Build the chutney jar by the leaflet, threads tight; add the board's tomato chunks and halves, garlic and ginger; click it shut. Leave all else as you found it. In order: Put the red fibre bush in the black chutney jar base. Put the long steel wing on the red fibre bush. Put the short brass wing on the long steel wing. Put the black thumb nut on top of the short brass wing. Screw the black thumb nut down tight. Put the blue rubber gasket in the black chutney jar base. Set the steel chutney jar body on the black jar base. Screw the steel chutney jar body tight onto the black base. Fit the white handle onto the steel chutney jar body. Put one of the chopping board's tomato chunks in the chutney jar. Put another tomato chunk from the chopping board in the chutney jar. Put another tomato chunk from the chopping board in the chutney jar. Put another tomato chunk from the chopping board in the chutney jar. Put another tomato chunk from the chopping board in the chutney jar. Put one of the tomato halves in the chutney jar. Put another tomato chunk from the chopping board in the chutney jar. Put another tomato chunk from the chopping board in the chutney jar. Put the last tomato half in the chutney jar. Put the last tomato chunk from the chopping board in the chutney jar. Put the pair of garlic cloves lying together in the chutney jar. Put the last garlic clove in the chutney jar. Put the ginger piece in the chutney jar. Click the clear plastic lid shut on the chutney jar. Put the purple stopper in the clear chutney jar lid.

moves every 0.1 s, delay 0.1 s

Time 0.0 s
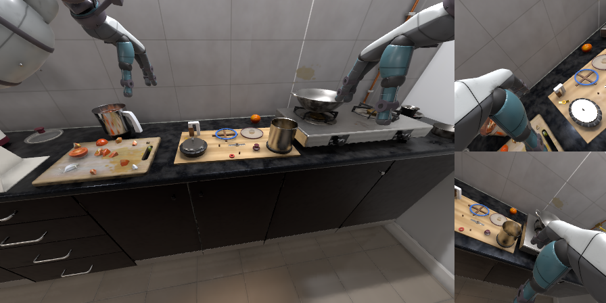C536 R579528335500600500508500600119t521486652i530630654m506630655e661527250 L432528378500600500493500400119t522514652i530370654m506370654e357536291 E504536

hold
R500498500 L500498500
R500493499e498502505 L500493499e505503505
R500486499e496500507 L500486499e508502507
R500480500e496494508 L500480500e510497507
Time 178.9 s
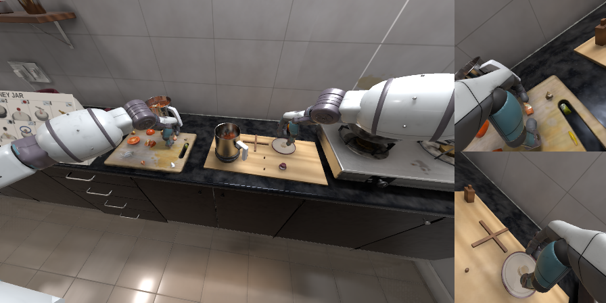C547 R571617381500600500483500599046t521525653i534591654m509591655e646522273 L433631395500600501482501402022t524471633i525413635m509446593e349571285 E510547

Li500505500
Lt500498500i500505500
Lt500498500i501505501
Lt500497500i501505501
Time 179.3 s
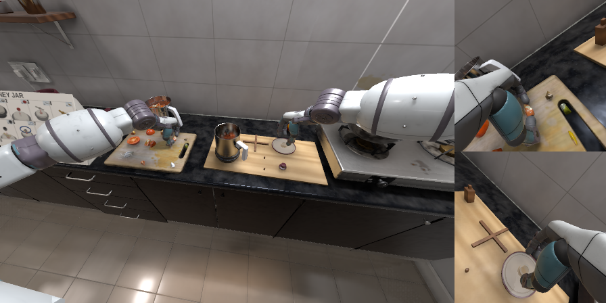C547 R571617381500600500483500599046t521525653i534591654m509591655e646522273 L433632394500600501482501402016t524469634i526418635m509446593e349571285 E510547

Lt500497500i501505501
Lt500501499i500501499
Lt500499499i500502499m500500497
Lt500497499i500503499m500501496
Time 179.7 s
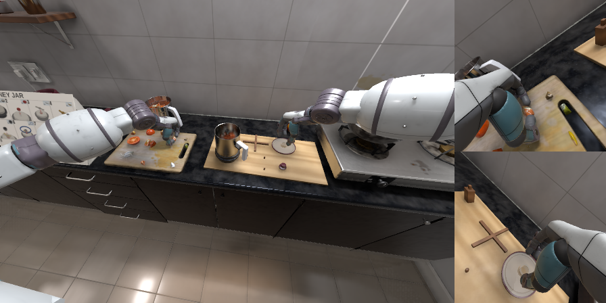C547 R571617381500600500483500599046t521525653i534591654m509591655e646522273 L433632394500600500482501402013t525467633i526422635m509446593e349571285 E510547

hold
Li500502500m500500496
Lt500498500i500502500m500500496
L500499500i500501500
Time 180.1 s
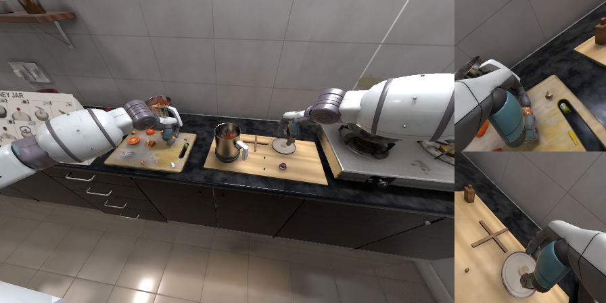C547 R571617381500600500483500599046t521525653i534591654m509591655e646522273 L433632394500600500482500402008t525464633i527424634m509446588e349571285 E510547

L500494500m500500497
L501487500t499498500i500502500m500499499
L504473499
L510462496t500498500
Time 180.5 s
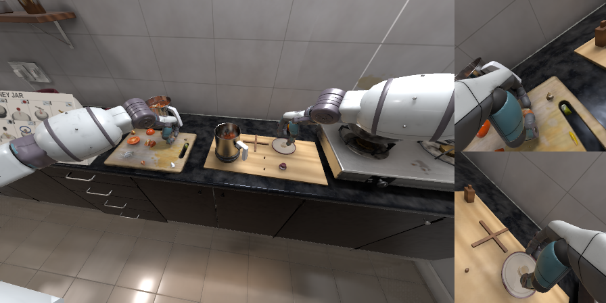C547 R571617381500600500483500599046t521525653i534591654m509591655e646522273 L434628394500600500482501402006t524462633i527426635m509446585e348570286 E510547

L524458490t500497500i500501501m500500508
L537460485t500495500i500504501e510496517
L545463482t500495500e515498522
L530477488t500495500i501505500
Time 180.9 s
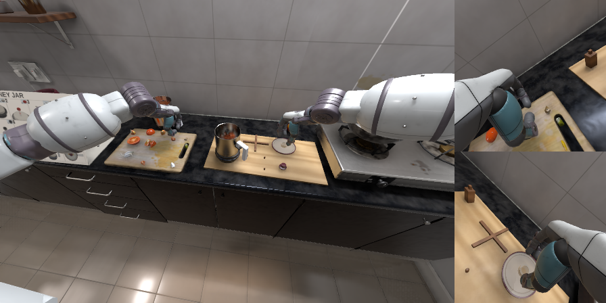C547 R571617381500600500483500599046t521525653i534591654m509591655e646522273 L447609388500600501483501402000t524458633i527430636m509446592e352568292 E510547

L512492496t500496500i501505500
L500501500499500500500t500496500
Lt500496500i500503500
Lt500496500
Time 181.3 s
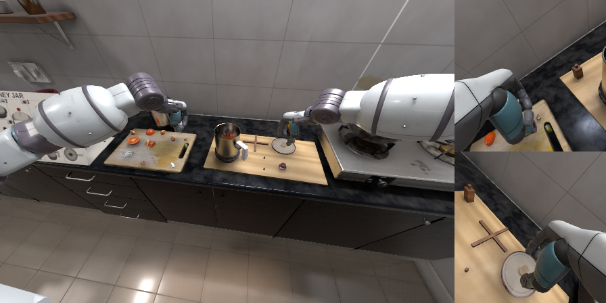C547 R571617381500600500483500599046t521525653i534591654m509591655e646522273 L450607387500600500482500402000t524453633i528434636m509445593e354568293 E510547

Lt500496500
L496501501500505500500t500501500i499495500
L483505505500519500500t500505500i499492500
L471507508500531500500t500509500i499490499e481482480
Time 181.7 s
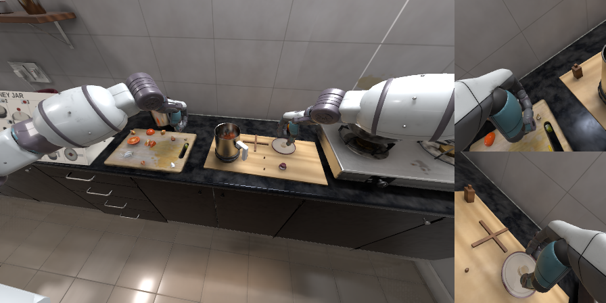C547 R571617381500600500483500599046t521525653i534591654m509591655e646522273 L449608387500600500476500403000t524452634i527432636m509445593e351567291 E510547

L467508509500534500500t500511500i499489499e483482482
L470507508500532499500t500512500i499489499
L474510508500528499500t500512500i498489500
L478513507500524499500t500511500i498490500
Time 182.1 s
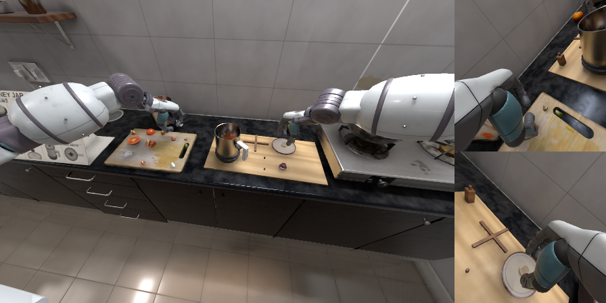C547 R571617381500600500483500599046t521525653i534591654m509591655e646522273 L437611391499600500434500425012t524465633i526419635m509445593e347562286 E510547

L485512505500516500500i499493500
L493508502500507500500
hold
L501501499
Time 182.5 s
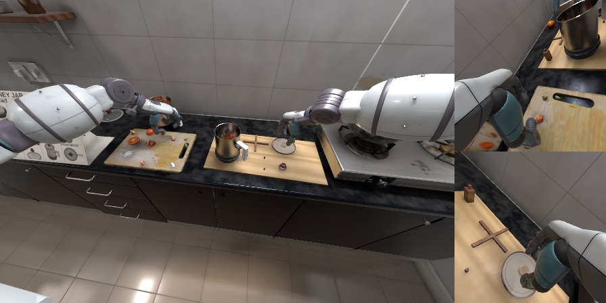C547 R571617381500600500483500599046t521525653i534591654m509591655e646522273 L432615393500600500421500439025t524473633i525410635m509445593e347563286 E510547

hold
hold
L498508502
L497516503
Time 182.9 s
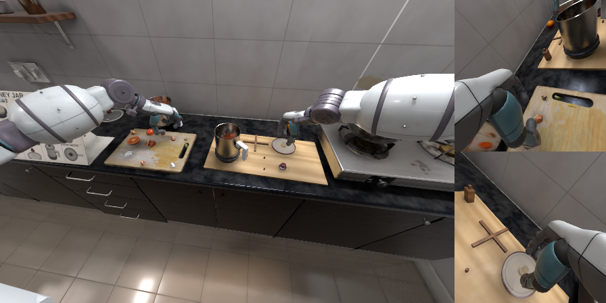C547 R571617381500600500483500599046t521525653i534591654m509591655e646522273 L432615393500600500421500438025t524474633i525410635m509445593e347564286 E510547

L497522502
L499523501
L500524500
L500523500
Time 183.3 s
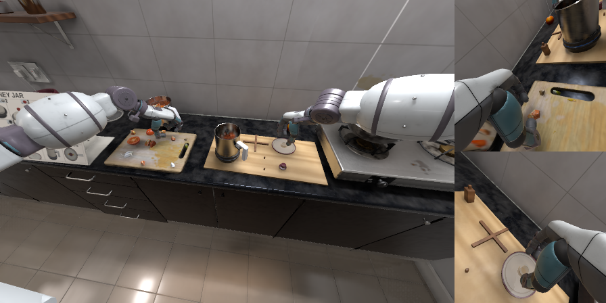C547 R571617381500600500483500599046t521525653i534591654m509591655e646522273 L431626393500600500421500439025t524474633i525410635m509445593e348567286 E510547

L499520500e501503500
L499515500
L500506500
hold
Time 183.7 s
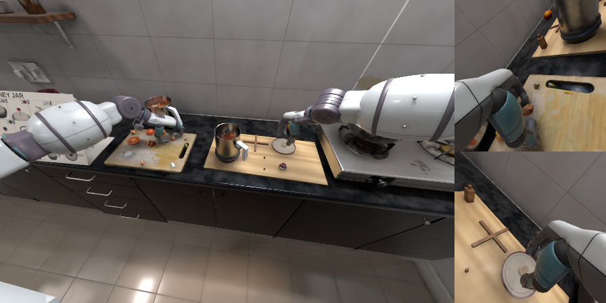C547 R571617381500600500483500599046t521525653i534591654m509591655e646522273 L431632394500600500421500438025t524474633i525410635m509445593e348568286 E510547

hold
L500501500
Lt500498500i500501501
Lt500495500i500504501
hold
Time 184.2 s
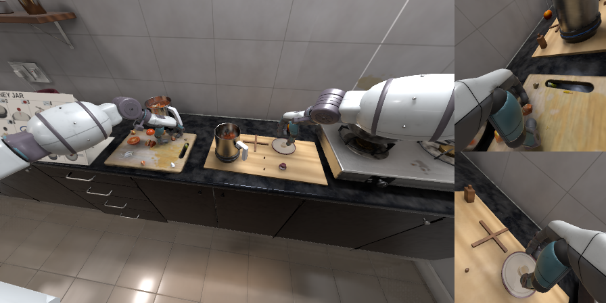C547 R571617381500600500483500599046t521525653i534591654m509591655e646522273 L431632394500600501421501438022t524471633i525412635m509445593e348568286 E510547

Lt500496500i500505500
Li501505500
Li501505500
Lt500498500i501505501
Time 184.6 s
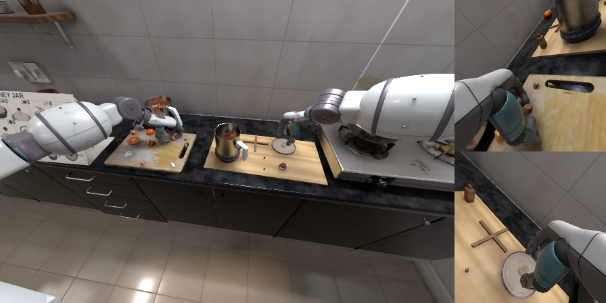C547 R571617381500600500483500599046t521525653i534591654m509591655e646522273 L431632393500600500421500438016t524468634i526418635m509445593e348568286 E510547

Lt500498500i500504501
Lt500497500i500504501
Lt500497500i500505500
Lt500497500i501505500
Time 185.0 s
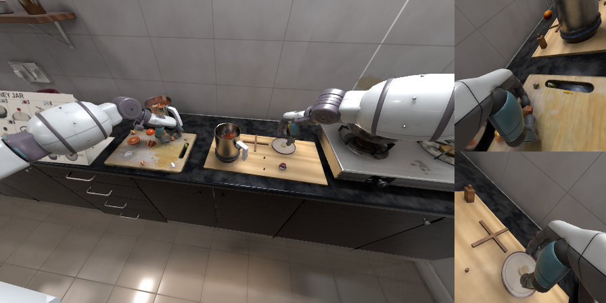C547 R571617381500600500483500599046t521525653i534591654m509591655e646522273 L431632394500600500421500438010t524465634i526423635m509445593e348568286 E510547

Lt500497500i501505500
Lt500497499i501505500
Lt500501500i500501501
Lt500499499i500501500m500500499
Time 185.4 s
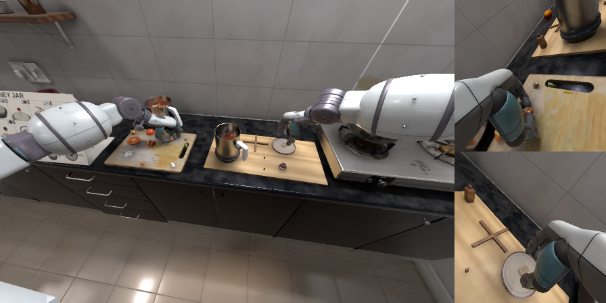C547 R571617381500600500483500599046t521525653i534591654m509591655e646522273 L431632394500600500421500438007t524464634i527427635m509445593e348568286 E510547

Li500501499m500501496
Lt500496499i500503499
Lm500500496
Lm500500496
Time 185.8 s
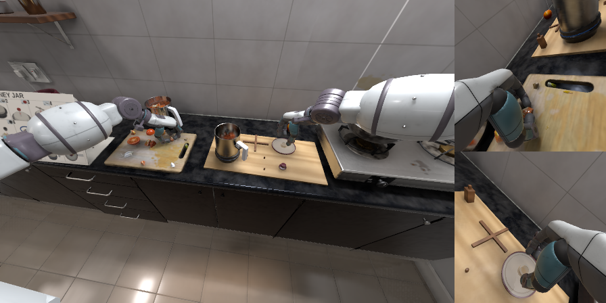C547 R571617381500600500483500599046t521525653i534591654m509591655e646522273 L431632393500600500421500438006t524463633i527427635m509446588e348568286 E510547

Lm500500496
L500500500m500500496
L500495500
L501487500
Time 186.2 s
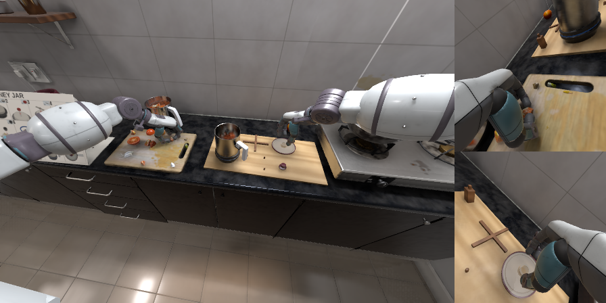C547 R571617381500600500483500599046t521525653i534591654m509591655e646522273 L431630393500600500421500438004t524462633i527428635m509446584e348568286 E510547

L504473499t501496499i501503500m500499499
L511461496
L527456491i500503499
L541459485t500497499
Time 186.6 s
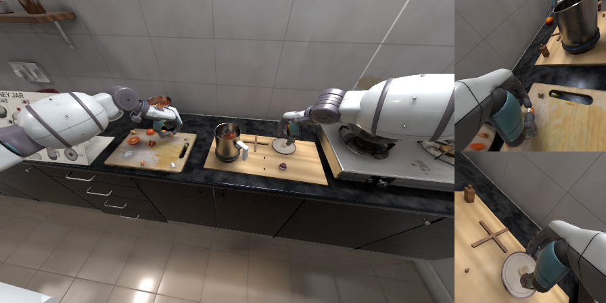C547 R571617381500600500483500599046t521525653i534591654m509591655e646522273 L436617391500600501421500438003t524460633i527429635m509445583e348565287 E510547

L550462482t500497499i500503499e510495517
L553463481e512495520
L554464481t500496499e516497523
L553465480e519499525
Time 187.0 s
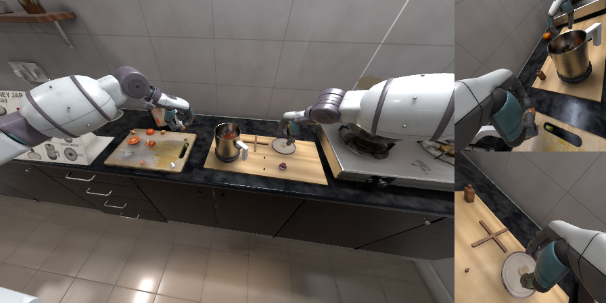C547 R571617381500600500483500599046t521525653i534591654m509591655e646522273 L461599382499600501421500438002t524460633i527429636m509445583e353563295 E510547

L553465480e522499527
L555470480499501499500e526500530
L558478479
L559489478
